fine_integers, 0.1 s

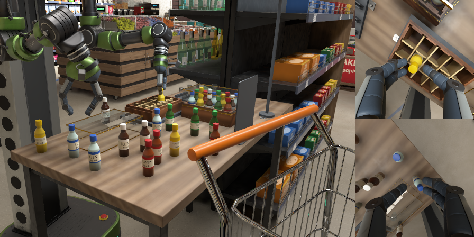R 422 -323 1004, -12 -10 -99, -76 -63 16, 32, tips 0 -25 146, 12 24 147, -12 24 147. L 433 211 953, -5 17 -98, 32 -93 -18, 31, tips 0 25 145, 12 -23 146, -12 -24 147. Base. Camera 1004 -1033 1283, -35 88 -32, 93 37 3
42249,-32254,100408,27127,-12735,-922,3190,0,-2506,14577,1151,2393,14661,-1151,2393,14660,43340,21132,95283,-29203,-4814,314,3133,0,2505,14536,1152,-2322,14625,-1151,-2355,14659,0,0,0

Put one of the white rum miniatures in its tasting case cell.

42217,-32284,100401,27123,-12733,-920,3245,0,-2530,14583,1151,2445,14650,-1152,2445,14650,43863,19547,97620,-29169,-5008,343,3294,0,2542,14533,1152,-2448,14621,-1152,-2476,14654,-4,7,-1
